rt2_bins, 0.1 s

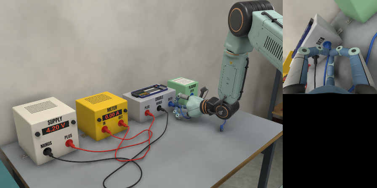R 601 -206 38, 96 4 -28, -27 -18 -95, 2, tips 0 -9 132, 5 4 131, -8 8 133. Base. Camera -104 636 514, 69 -62 -36, -67 -74 0

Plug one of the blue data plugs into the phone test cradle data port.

0 128 128 128 128 128 128 255 128 128 128 128 128 128 128 128 128 128 128 128
